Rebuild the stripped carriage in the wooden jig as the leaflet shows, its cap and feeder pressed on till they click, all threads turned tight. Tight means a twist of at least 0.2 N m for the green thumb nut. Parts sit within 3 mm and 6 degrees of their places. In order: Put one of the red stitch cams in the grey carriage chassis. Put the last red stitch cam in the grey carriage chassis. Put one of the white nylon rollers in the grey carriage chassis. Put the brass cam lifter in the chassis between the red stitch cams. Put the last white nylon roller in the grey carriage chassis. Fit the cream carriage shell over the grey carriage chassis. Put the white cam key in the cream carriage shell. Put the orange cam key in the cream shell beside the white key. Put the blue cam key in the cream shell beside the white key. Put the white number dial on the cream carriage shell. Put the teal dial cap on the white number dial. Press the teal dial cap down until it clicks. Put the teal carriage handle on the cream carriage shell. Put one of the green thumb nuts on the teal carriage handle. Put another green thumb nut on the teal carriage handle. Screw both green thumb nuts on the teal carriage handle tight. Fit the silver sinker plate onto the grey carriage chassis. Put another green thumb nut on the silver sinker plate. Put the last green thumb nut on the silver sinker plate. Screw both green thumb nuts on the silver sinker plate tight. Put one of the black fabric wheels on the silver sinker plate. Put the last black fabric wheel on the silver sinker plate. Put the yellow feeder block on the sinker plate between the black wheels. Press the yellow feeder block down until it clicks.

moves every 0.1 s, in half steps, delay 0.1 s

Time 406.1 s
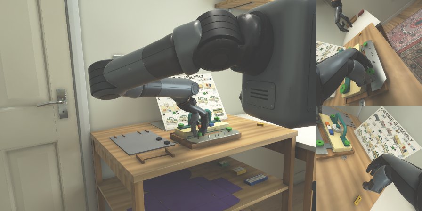C510 R615556554500600500414500551032t517523624i526570625m506571625r487540566e674518464 L540573492500600500419500441019t516472624i525437624m506437624r486458556e467511410

L499514498
L497514499
L498514501
hold
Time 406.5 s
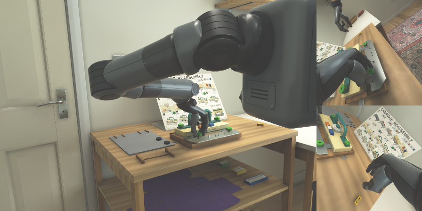C510 R615556554500600500414500552032t517523624i526570625m506571625r487540566e674518464 L539574492500600500419500441019t516473624i525437624m506438624r486458556e467511409

hold
Lt502488497i500505499m500503499r500499500
R499500498500498500500
R492490493500488500500
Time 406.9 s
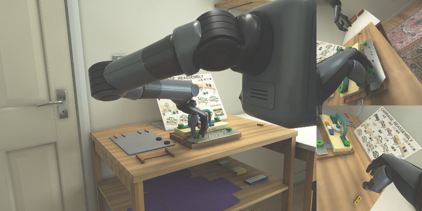C510 R615556554500600500414500551032t517523624i526570625m506571625r487540566e674518464 L539575492500600500420500441019t516473624i525437624m506438624r486457556e467511410

R487482487500476500500
R484488481500468500500
R482500478500464500500
R479508477498462501500
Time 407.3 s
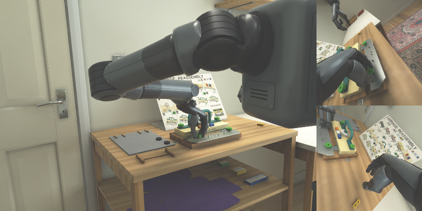C510 R612553552500600500407500537032t517523624i526570625m506571625r487540566e673517465 L539575492500600500420500441019t516472624i525437625m506437624r486457556e467511410

R479508477498462501500
R480510479500462500500
R480510479500462500500
R480508479500462500500
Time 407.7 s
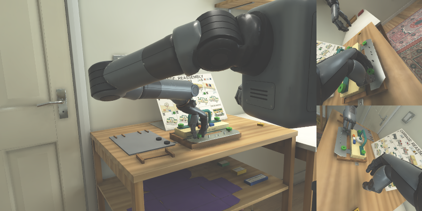C510 R608555547500600500400500510032t517523624i526570625m506571625r487540566e669517468 L539575492500600500420500441019t516472624i525437625m506437624r486457556e467511410

R479508477498462501500
R479510477498462501500
R480510479500462500500
R480508479500462500500
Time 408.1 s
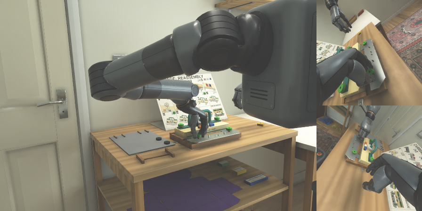C510 R603556542500600500402500481032t517523624i526570625m506571625r487540566e663516470 L539575492500600500420500441019t516472624i525437625m506437624r486457556e467511410

R480508479499464498500
R481510476499464498500
R481508476500462500500
R479508477498462501500
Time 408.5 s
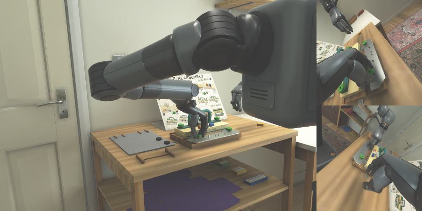C510 R599558537500600500411500454032t517523624i526570625m506571625r487540566e657516473 L539575492500600500420500441019t516472624i525437625m506437624r486457556e467511410

R480508479500462500500
R480510479500462500500
R480508479500462500500
R480510479499462498500
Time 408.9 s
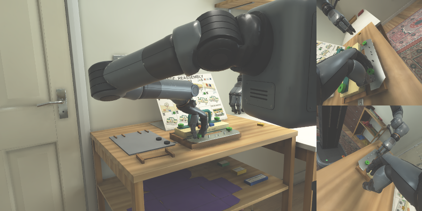C510 R595559532500600500428500430032t517523624i526570625m506571625r487540566e651515475 L539575492500600500420500441019t516472624i525437625m506437624r486457556e467511410

R479510477499462498500e473484509
R479508477500462500500e480476510
R480508479500462500500e479476508
R480508479500464500500e478476509
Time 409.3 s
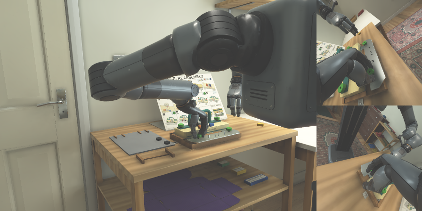C510 R591561528500600500448500415032t517523624i526570625m506571625r487540566e645512476 L539575492500600500419500441019t516472624i525437625m506437624r486457556e467511410

R480508479500464500500e480472510
R480508479498462501500e478468509
R482508478498462501500e478468509
R480508479500462500500e476476505
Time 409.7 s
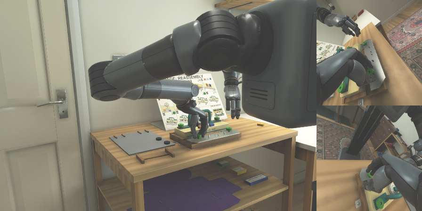C510 R586562522500600500478500403032t517523624i526570625m506571625r487540566e640507478 L539575492500600500419500441019t516472624i525437625m506437624r486457556e467511410

R480508479500462500500e474474506
R479510477500462500500e476472505
R480510479500462500500e475474504
R480514479500462500500e474478502
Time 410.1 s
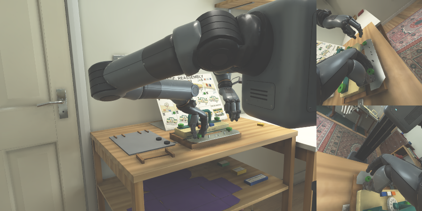C510 R581564517500600500507500400032t517523624i526570625m506571625r487540566e635502479 L539575492500600500419500441019t516472624i525437625m506437624r486457556e467511410

R483520480500464500500e476486501
R487530484500474500500
R493536490500484500500
R496526496
